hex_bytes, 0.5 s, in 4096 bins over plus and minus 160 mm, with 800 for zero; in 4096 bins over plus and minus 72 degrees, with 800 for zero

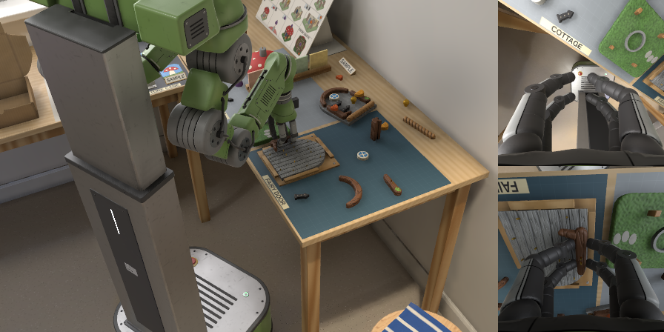R 24 1108 1346, 0 100 0, -38 0 92, 14, tips 18 -15 146, 18 15 146, -18 14 146, -18 -14 146. L -196 1005 1509, 0 100 0, 80 0 -60, 17, tips 18 17 146, 18 -17 147, -18 -17 147, -18 17 147. Base. Camera 1915, -5 67 74, 100 7 0

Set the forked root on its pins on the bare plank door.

8097FB84F800800800FFF800800800800800800800800800800800800800800800800800800DC9800800800800800800800800800800800800800800800
